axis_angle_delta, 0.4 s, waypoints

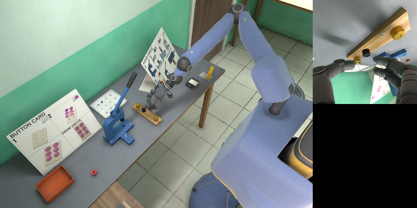R 704 126 75, 35 62 -70, -72 66 21, 46, tips 0 -35 158, 15 33 160, -15 33 160. Camera -38 702 1238, 47 -41 -78, -69 -73 -3

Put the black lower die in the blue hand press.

position: 0.2 0.8 -1.0; rotation: -0.48 -0.58 0.66 0.1; gripper: 3.9; thumb: 0.0 0.4 0.0; index: 0.0 -0.4 0.0; middle: 0.0 -0.4 0.0
